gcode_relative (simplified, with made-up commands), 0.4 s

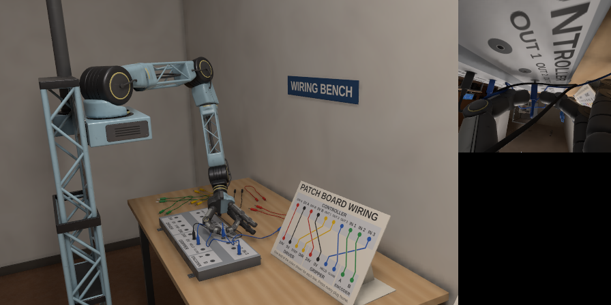R 426 -89 68, -28 -75 -60, 95 -32 -5, 16, tips 0 -20 158, 30 122 160, 0 19 160, -30 121 160. Base. Camera -149 -1488 765, 39 89 -24, 91 -41 -5

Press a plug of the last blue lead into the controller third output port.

G91 G1 X-1.1 Y-4.1 Z-1.3 A-0.4 B-0.3 C0.0 S5.4
M100 (thumb) 0.0 5.7 -0.3
M100 (middle) 0.0 -5.6 -0.1
M100 (ring) 0.0 1.0 -0.6
